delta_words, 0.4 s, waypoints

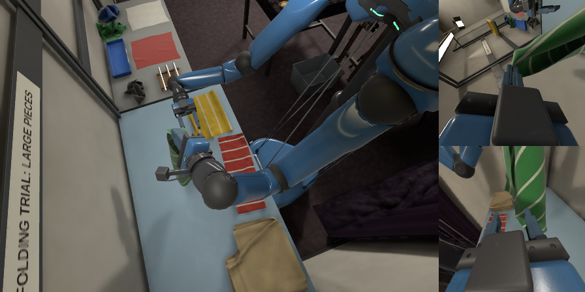R -146 753 420, 34 15 -93, -94 0 -34, 52. L -135 500 260, -54 35 77, -31 77 -56, 2. Base. Camera 1826, -4 91 41, 100 4 0

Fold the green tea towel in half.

R right 1 up 3 near 10 tipaway 0 close 7 L right 0 ccw 1 close 1 B500500500
